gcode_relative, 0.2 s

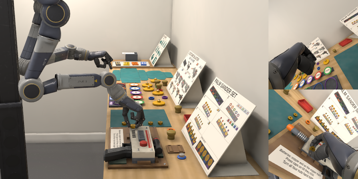R 389 -197 65, -1 0 -100, 99 -15 -1, 15, tips 17 32 124, 24 61 124, 7 63 125, -10 40 60, -21 40 54. L 409 277 220, 62 -16 -76, -74 20 -64, 0, tips 21 -44 80, 17 -48 124, 6 -44 74, -10 -40 66, -22 -39 59. Base. Camera -38 -1517 614, 30 91 -27, 95 -31 1

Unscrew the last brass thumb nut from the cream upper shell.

T1 G91 G1 X-0.5 Y-1.0 Z-0.6 A-0.4 B0.1 C17.5 S0.2
T1 M100 (ring) 0.0 1.0 -1.5
T1 M100 (little) -0.3 1.3 -1.0
